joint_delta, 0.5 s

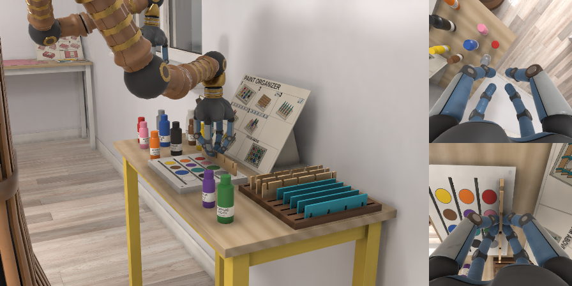R joints -19 27 -31 70 13 -93 87, 589 156 878, 1 -1 -100, 77 -64 1, 10, tips 0 -15 178, 15 2 178, 2 15 179, -14 -2 178. L joints 91 46 -77 105 48 -116 -3, 486 596 1082, -11 -2 -99, -99 6 11, 37, tips 0 28 179, 28 0 179, 0 -28 179, -28 0 179. Torso joints 583. Base. Camera 20 -1302 1351, 35 90 -27, 93 -36 0

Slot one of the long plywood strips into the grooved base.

R507500501536500464490514t500493500i507498500m499506500r493502501 L500500500500500500500501t500500500i500500500m500500500r500500500 B500500500
